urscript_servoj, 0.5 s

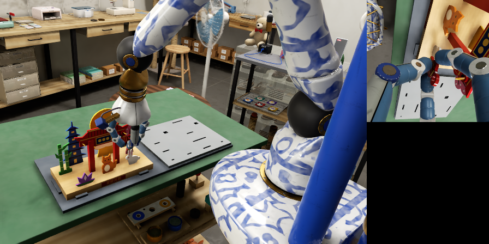R joints -61 22 -19 121 -4 33 61, 382 252 910, 18 -6 -98, 95 -25 19, 13, tips 0 -3 145, 17 8 146, -19 10 146. Torso joints 525. Base. Camera -202 575 1334, 67 -57 -47, -61 -79 9
servoj([-1.0575, 0.3797, -0.3371, 2.1060, -0.0760, 0.5821, 1.0633])
rq_move(231)
set_thumb([0.000, -0.003, 0.145])
set_index([0.017, 0.008, 0.146])
set_middle([-0.019, 0.010, 0.146])
set_torso([0.525])
set_base([0.000, 0.000, 0.0000])

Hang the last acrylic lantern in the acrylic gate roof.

servoj([-1.1155, 0.5870, -0.2962, 1.7772, -0.0350, 0.7200, 1.1852])
rq_move(255)
set_index([0.013, 0.008, 0.145])
set_middle([-0.015, 0.009, 0.145])
set_base([0.000, 0.000, -0.0004])
